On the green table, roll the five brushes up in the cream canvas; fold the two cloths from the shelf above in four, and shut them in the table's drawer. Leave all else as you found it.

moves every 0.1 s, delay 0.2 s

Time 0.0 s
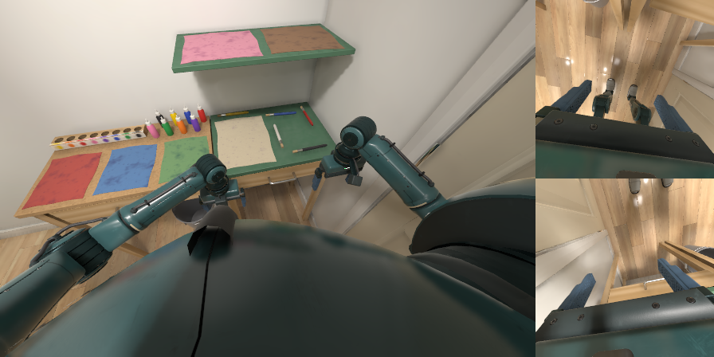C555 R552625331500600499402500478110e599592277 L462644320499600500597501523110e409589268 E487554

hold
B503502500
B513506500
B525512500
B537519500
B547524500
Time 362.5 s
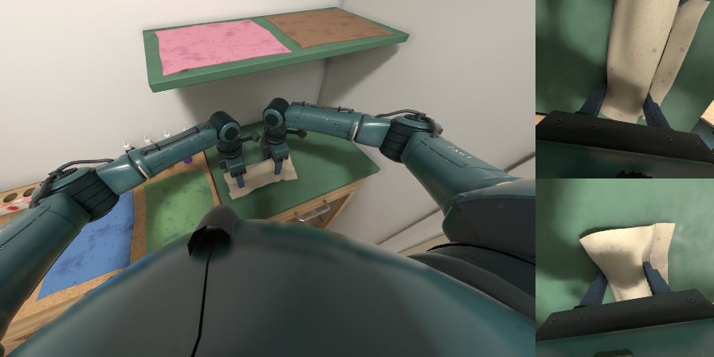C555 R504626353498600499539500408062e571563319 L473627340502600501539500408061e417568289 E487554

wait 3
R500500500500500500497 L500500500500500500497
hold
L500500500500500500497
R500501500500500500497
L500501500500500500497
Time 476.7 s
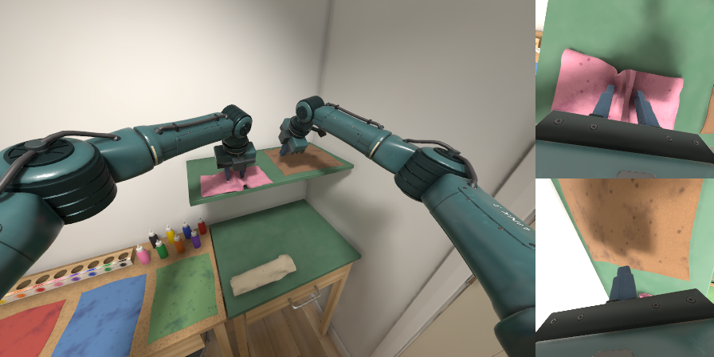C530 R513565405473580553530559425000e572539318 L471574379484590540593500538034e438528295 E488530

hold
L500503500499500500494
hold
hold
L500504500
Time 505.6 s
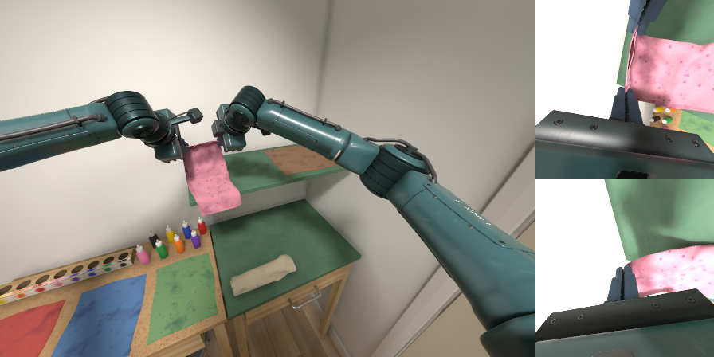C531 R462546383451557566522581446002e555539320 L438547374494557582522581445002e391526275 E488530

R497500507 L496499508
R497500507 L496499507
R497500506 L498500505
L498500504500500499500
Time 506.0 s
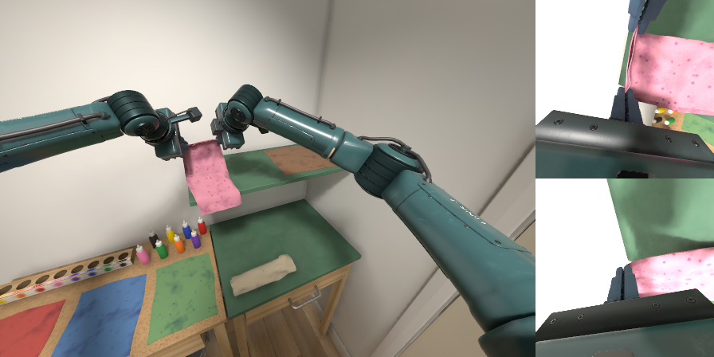C531 R461546386451558566522581445002e553538320 L437547377495557582522581445002e392526276 E488530

hold
R500500501
R500500501
hold
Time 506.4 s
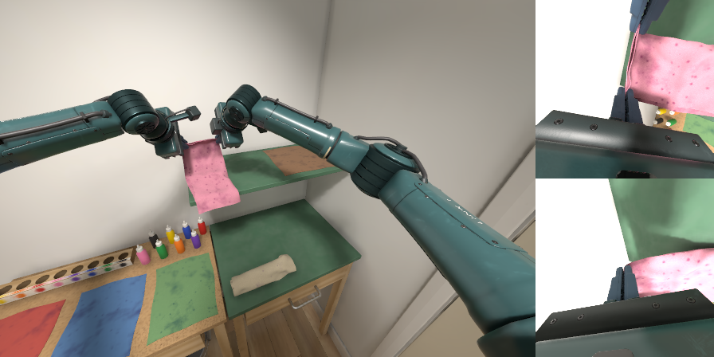C531 R460546387451557566522581445002e551538320 L436547379495557582522581445002e392527276 E488530

hold
hold
hold
hold
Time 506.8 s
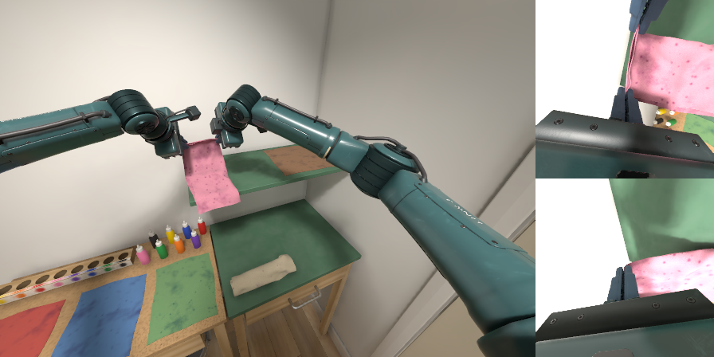C531 R460546388451557566522581445002e551538320 L436547379495557582522581445002e392527276 E488530

hold
R500500501 L500500501
R499499502 L499499502
R498498503 L499498504
R498498504 L498498506
R498498506 L498497506
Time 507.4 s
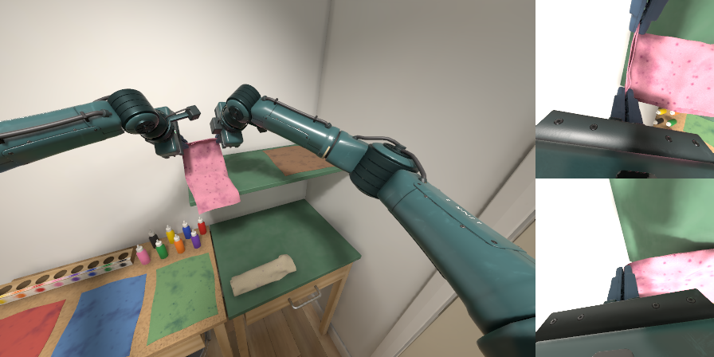C531 R459546388451558566522581445002e550538320 L435547380495557582522581445002e392527277 E488530

R498497506 L497497506
R497497506 L497497506
R497498505 L498498506
R498498504 L499499505
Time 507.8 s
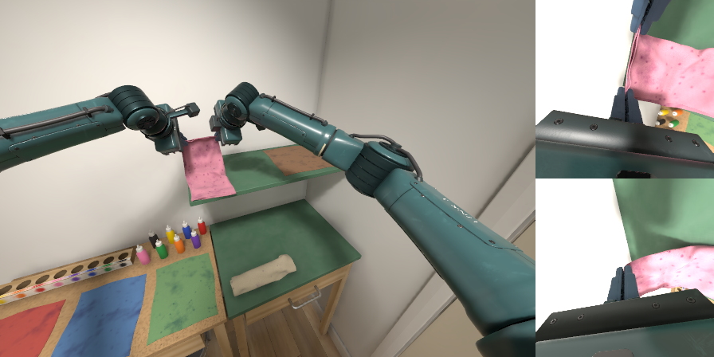C531 R458545391451558566522581445002e547537320 L434545383495557582522581445002e394527278 E488530

R499498503 L499499503500500501500
hold
R500500500
hold
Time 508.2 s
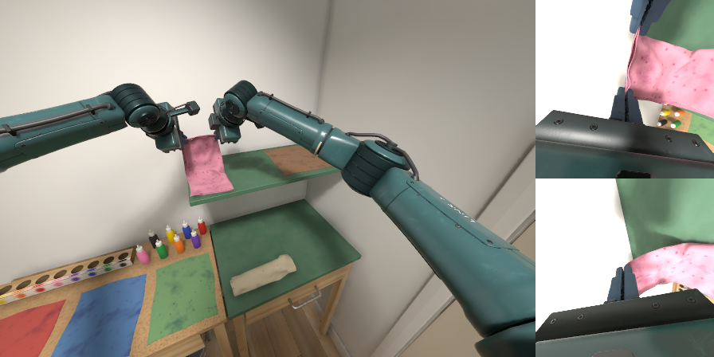C531 R458544392451558566522581445002e546536320 L434545384494557582522581445002e395526278 E488530

R500501500499499500500
hold
R500500500
hold
R501501499 L500501499
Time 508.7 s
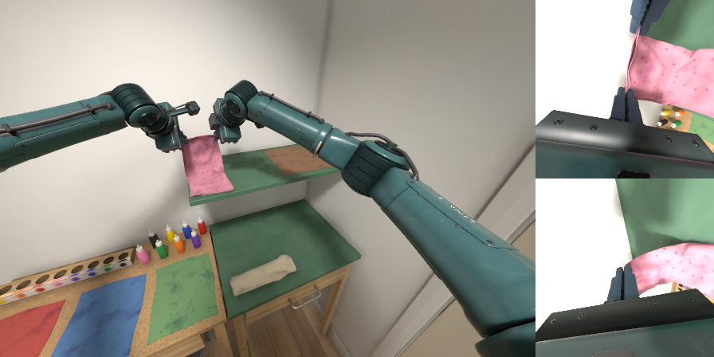C531 R458544392451558565522581445002e546537320 L434545384494557582522581445002e395526278 E488530

R502502497501501500500 L501502497e498497497
R503504494502501500500 L503503493501500500500
R504505491502500500500 L504504490502500500500
R505506489502500500500 L504506489502500501500
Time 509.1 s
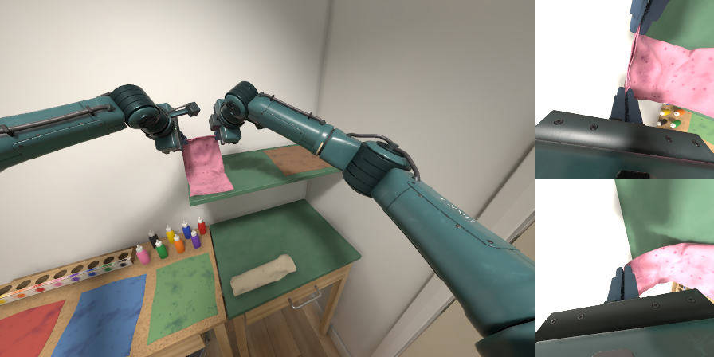C531 R458545391451557566522581446002e547537320 L434546383494557582522581446002e394526278 E488530

R505507489502500501500 L504506489502500501500
R505508488502500501500 L505506488502500501500
R505508487502500501500 L506507487502499501500
R506509485503500501500e516506500 L506509485503499501500
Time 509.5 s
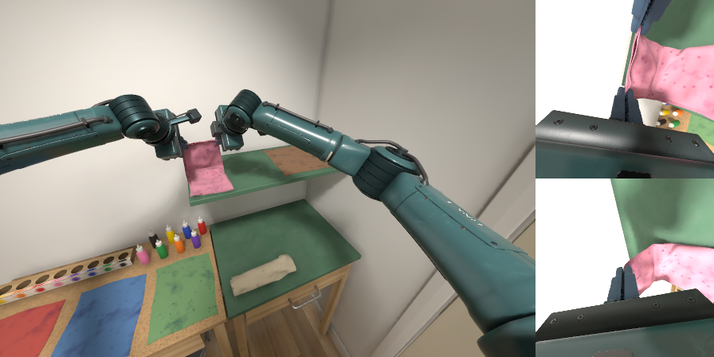C531 R460548386450554568521583449002e554540320 L436548378494553584521583449002e391527275 E488530

R507510483503500501500e518506500 L506510483503500501500
R507511483504500502500e517508500 L507511482503500501500
R507511483504500502500 L507511483504500502500
R506513484503500501500 L506513485504500502500
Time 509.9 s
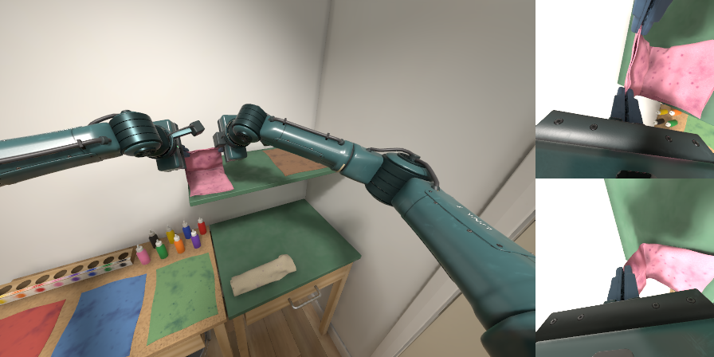C531 R463552380450550570519586453002e559543320 L439552372493550587520586452002e389529273 E488530

R505512487503500501500 L505512487504500501500
R505512488504500501500 L505512488503500501500
R505512488504500501500 L505512488503500502500
R505512489503500502500 L505512488503500502500
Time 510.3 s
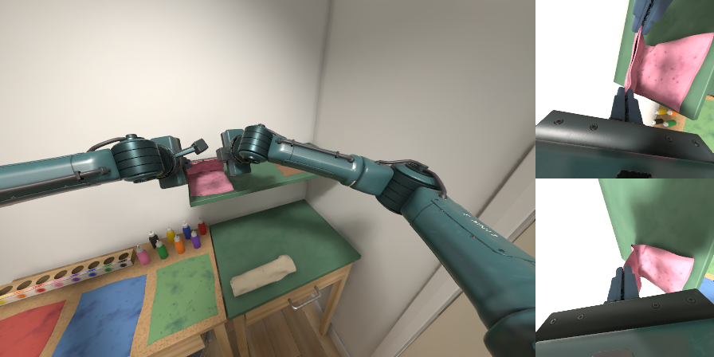C531 R465557374449545573517589457002e565548320 L441557365492544589518589457002e386532272 E488530

R504513489503500502500 L504513489504500501500
R504513490504500501500 L503513490504500501500
R504513491504500501500 L503513491504500502500
R503512492504500501500 L504513492504500502500
